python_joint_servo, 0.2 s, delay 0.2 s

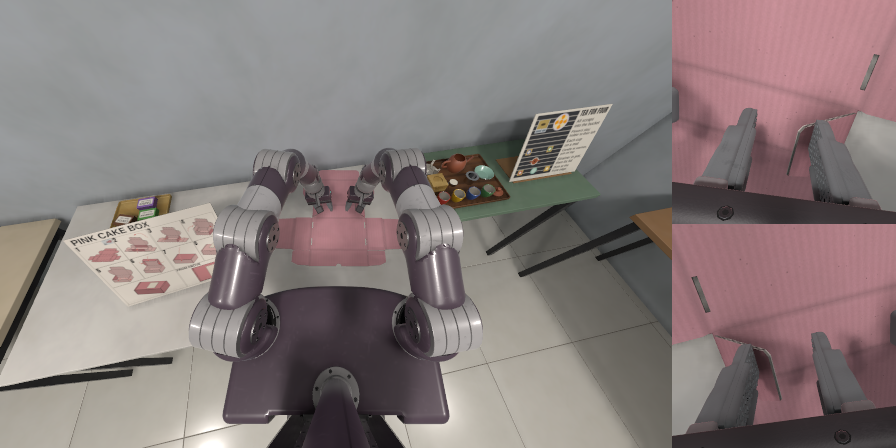R joints -8 63 18 66 22 31 -10, 551 -75 65, 5 20 -98, 0 98 20, 45. L joints -11 63 18 65 22 30 -7, 551 48 65, 5 -21 -98, 0 98 -21, 44. Torso joints 785. Base. Head 0 60. Camera 14 0 864, 50 0 -87, 0 -100 0
right.servo_j([-0.144, 1.095, 0.311, 1.152, 0.391, 0.534, -0.180])
right.gripper.move(0.045)
left.servo_j([-0.197, 1.100, 0.312, 1.136, 0.389, 0.527, -0.127])
left.gripper.move(0.044)
torso.move(0.785)
base.move(0.000, 0.000, 0.000)
head.move(0.000, 1.046)

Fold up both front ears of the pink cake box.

right.servo_j([-0.093, 0.799, 0.545, 1.502, 0.487, 0.294, -0.370])
right.gripper.move(0.061)
left.servo_j([-0.161, 0.803, 0.543, 1.489, 0.474, 0.290, -0.289])
left.gripper.move(0.069)
